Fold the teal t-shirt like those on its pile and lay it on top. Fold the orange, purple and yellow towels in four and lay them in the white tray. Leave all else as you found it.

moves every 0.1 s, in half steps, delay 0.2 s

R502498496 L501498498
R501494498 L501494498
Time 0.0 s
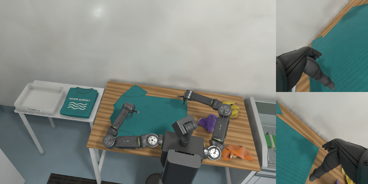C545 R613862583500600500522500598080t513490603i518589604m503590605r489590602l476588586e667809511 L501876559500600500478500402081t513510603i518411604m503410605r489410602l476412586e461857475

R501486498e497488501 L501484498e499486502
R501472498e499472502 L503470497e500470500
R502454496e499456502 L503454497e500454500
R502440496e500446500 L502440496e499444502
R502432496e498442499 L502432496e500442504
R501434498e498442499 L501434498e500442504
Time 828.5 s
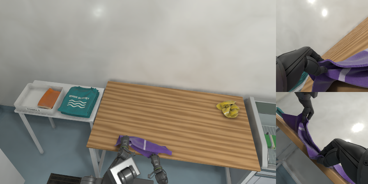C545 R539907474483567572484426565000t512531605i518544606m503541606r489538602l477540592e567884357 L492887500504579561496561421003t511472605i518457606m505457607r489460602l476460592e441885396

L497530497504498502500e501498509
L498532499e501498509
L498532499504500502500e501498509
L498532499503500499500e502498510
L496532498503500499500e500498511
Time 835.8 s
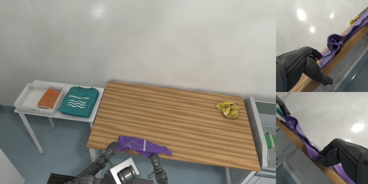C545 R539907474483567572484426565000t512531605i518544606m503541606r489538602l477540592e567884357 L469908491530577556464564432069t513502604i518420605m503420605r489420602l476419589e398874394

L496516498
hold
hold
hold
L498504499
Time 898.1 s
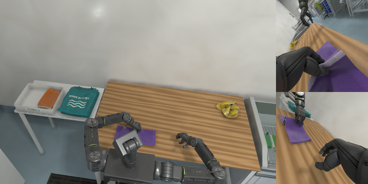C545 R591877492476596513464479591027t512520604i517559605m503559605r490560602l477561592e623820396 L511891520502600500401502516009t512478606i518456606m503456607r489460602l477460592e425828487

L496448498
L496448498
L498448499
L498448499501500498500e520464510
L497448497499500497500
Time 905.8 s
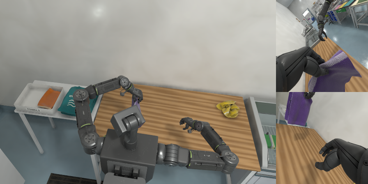C545 R590829491476596513465479591027t512520604i517559605m503559605r490560602l477561592e620772395 L509797520507600499401507515009t512478606i518456606m503456607r489460602l477460592e416757487

B492546483
B490551482
R514506497 B489552480
R517506496 B488555478
R512504496500502500500 L507502499 B488559476
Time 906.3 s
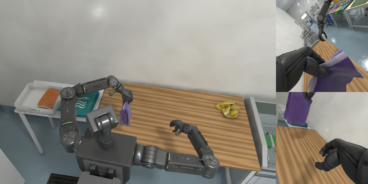C545 R569828484477596514470479593027t512520604i517559605m503559605r490560602l477561592e599772387 L491797518507600498403508521009t513478606i518456606m503456607r490461602l477460592e403756491

B488563474
B487566473
B486568473
B486569473
B486569473
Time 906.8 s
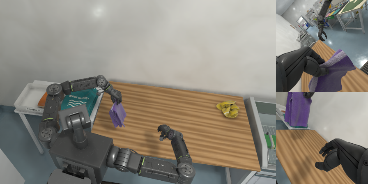C545 R545828475479596516480479596027t512520604i517559605m503559605r490560602l477561592e564771376 L470797516507600498405507530009t513478606i518456606m503456606r490461602l477460592e380756498

B487568473
B487566474
Lm500503499 B487563475
B488559477
B489555478
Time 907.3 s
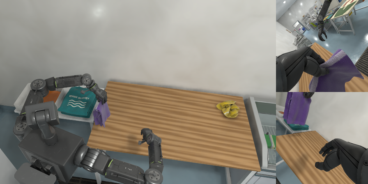C545 R516828468480596518490479597027t512520604i517559605m503559605r490560602l477561592e524771367 L446797516506600497409507540009t514478606i518456606m503457606r490461602l477460592e354756508

B490550480
B491545482
B492538485
B493531488
B494524490
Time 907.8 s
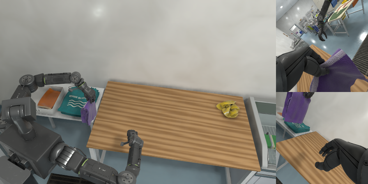C545 R493828465482596520497479598027t512520604i517559605m503559605r490560602l477561592e493771364 L427797519506600496412507547009t515478606i518456606m503457607r490461602l477460592e334756517

B496517493
B498510496
B501505499
B507508500
B514516500
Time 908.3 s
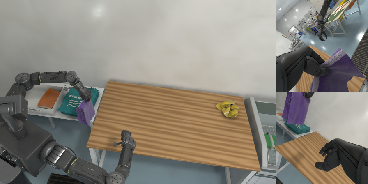C545 R485828464483596520500479598027t512520604i517559605m503559605r490560602l477561592e480771363 L420797520506600496413507549009t515478606i518456606m503457607r490461602l477460592e326756522

L495504507500500500500 B521526500
L486504512 B528535500
B534542500
B538546499
B540548499
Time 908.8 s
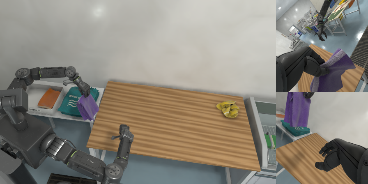C545 R480828479482596521500479598027t512520604i517559605m503559605r490560602l477561592e475772376 L415797535506600497413507549009t515478606i518456606m503457607r490461602l477460592e320757535

B541549499
B540549499
B537546499
B533542500
B529536500
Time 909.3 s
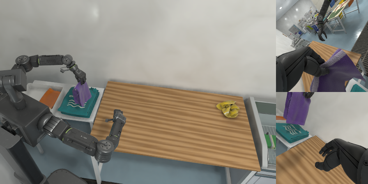C545 R468828512482596520500480598027t512520604i517559605m503559605r490560602l477561592e462771407 L403797567506600496413507550009t515478606i518456606m503457607r490461602l477460592e309756566

B523528500
B516519500
B508509500
B505507500
B509515503
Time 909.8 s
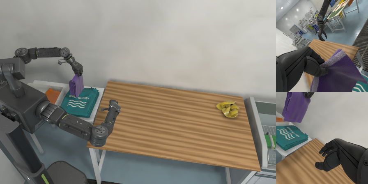C545 R459828532483596520500480598027t512520604i517559605m503559605r490560602l477561592e454771428 L394797587506600496413507550009t515478606i518456606m503457607r490461602l477460592e300756588

B516528506
B522539509
B525542509
B523538509
B516528506
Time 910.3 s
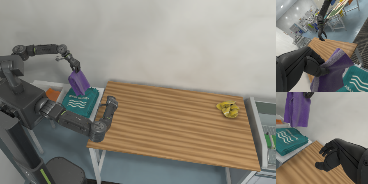C545 R454828542482596521499479598027t512520604i517559605m503559605r490560602l477561592e448772442 L388796596506600497413506548009t515478606i518456606m503457607r490461602l477460592e292757599

B507512503
hold
R533512462
R520512484
hold
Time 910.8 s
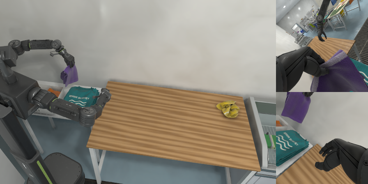C545 R443827557484597520497479598027t512520604i517559605m503559605r490560602l477561592e441768455 L376796609507600497412507547009t515478606i518456606m503457607r490461602l477460592e286754610

hold
hold
hold
hold
R514506482
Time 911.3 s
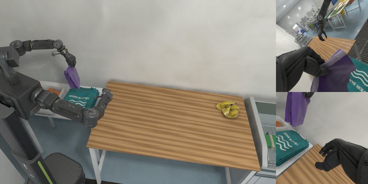C545 R443828559483597519497480598027t512520604i517559605m503559605r490560602l477561592e442770456 L376797613507600496412508546009t515478606i518456606m503457607r490461602l477460592e286756610

hold
hold
hold
hold
R505502489
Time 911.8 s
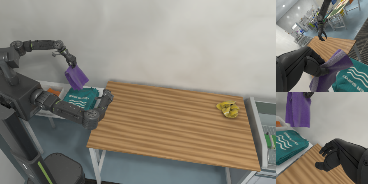C545 R445828558482596520497479598027t512520604i517559605m503559605r490560602l477561592e442770455 L378797611506600497412507547009t515478606i518456606m503457607r490461602l477460592e287755610

hold
hold
R504504491
hold
hold
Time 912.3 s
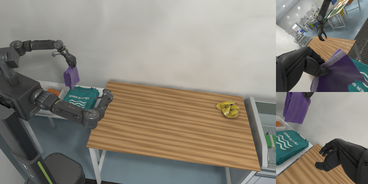C545 R445828558482596520497479598027t512520604i517559605m503559605r490560602l477561592e442770456 L378797611506600497412507547009t515478606i518456606m503457607r490461602l477460592e286755610

hold
hold
hold
hold
hold
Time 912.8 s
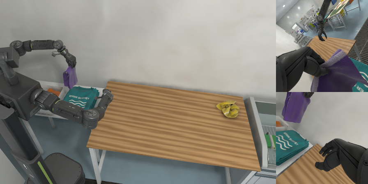C545 R444828558482596520497479598027t512520604i517559605m503559605r490560602l477561592e442770456 L378797611506600497412507547009t515478606i518456606m503457607r490461602l477460592e286755610

hold
hold
hold
hold
hold
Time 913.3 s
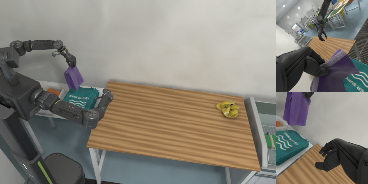C545 R444828558482596520497479598027t512520604i517559605m503559605r490560602l477561592e442770456 L378797611506600497412507547009t515478606i518456606m503457607r490461602l477460592e286755610

hold
hold
hold
hold
hold
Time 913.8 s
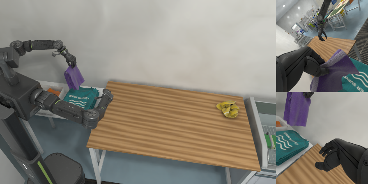C545 R444828558482596520497479598027t512520604i517559605m503559605r490560602l477561592e442770456 L378797611506600497412507547009t515478606i518456606m503457607r490461602l477460592e286755610

hold
hold
hold
hold
hold
